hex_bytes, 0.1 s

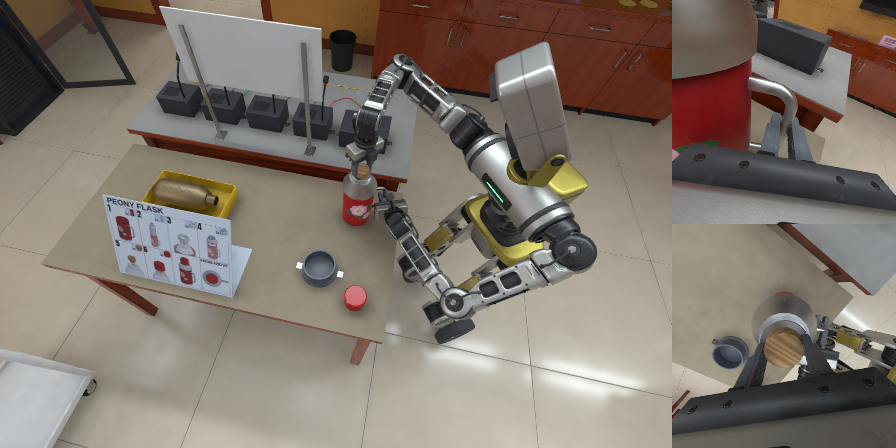R 103 813 722, 0 100 0, 83 0 55, 47. L 199 979 745, -17 34 93, 98 0 18, 12. Base. Camera 1089, 2 85 53, 100 -2 0

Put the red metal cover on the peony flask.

800800800800800800B16800800800800800800FFF800800800
